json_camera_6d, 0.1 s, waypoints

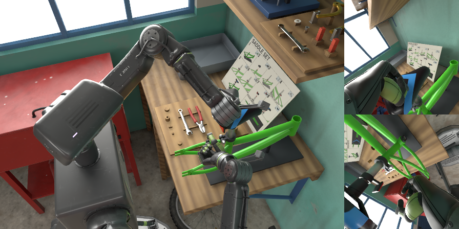R 122 82 1027, -42 -74 53, -2 59 80, 8, tips 17 31 106, 18 63 108, 7 43 74, -10 40 66, -22 39 59. L 216 -14 988, 28 45 85, -1 88 -47, 0, tips 28 -41 84, 18 -47 119, 6 -44 74, -10 -40 66, -22 -38 60. Base. Camera 1898, -5 -65 -75
{"right": {"position": [0.122, 0.082, 1.027], "rotation": [0.908, -0.324, 0.266, -0.023, 0.594, 0.804], "gripper": 0.008, "thumb": [0.017, 0.031, 0.106], "index": [0.018, 0.063, 0.108], "middle": [0.007, 0.043, 0.074], "ring": [-0.010, 0.040, 0.066], "little": [-0.022, 0.039, 0.059]}, "left": {"position": [0.216, -0.014, 0.988], "rotation": [0.960, -0.120, -0.251, -0.011, 0.884, -0.467], "gripper": 0.000, "thumb": [0.028, -0.041, 0.084], "index": [0.018, -0.047, 0.119], "middle": [0.006, -0.044, 0.074], "ring": [-0.010, -0.040, 0.066], "little": [-0.022, -0.038, 0.060]}, "base": [0.000, 0.000, 0.000]}

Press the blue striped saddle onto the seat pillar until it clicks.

{"right": {"position": [0.123, 0.081, 1.029], "rotation": [0.909, -0.324, 0.262, -0.020, 0.594, 0.804], "gripper": 0.008, "thumb": [0.016, 0.030, 0.106], "index": [0.018, 0.063, 0.108], "middle": [0.007, 0.043, 0.075], "ring": [-0.010, 0.040, 0.066], "little": [-0.021, 0.040, 0.059]}, "left": {"position": [0.216, -0.006, 0.999], "rotation": [0.966, -0.115, -0.230, -0.008, 0.880, -0.475], "gripper": 0.000, "thumb": [0.025, -0.042, 0.082], "index": [0.015, -0.049, 0.124], "middle": [0.006, -0.044, 0.074], "ring": [-0.010, -0.041, 0.066], "little": [-0.023, -0.039, 0.061]}, "base": [0.000, 0.000, 0.000]}
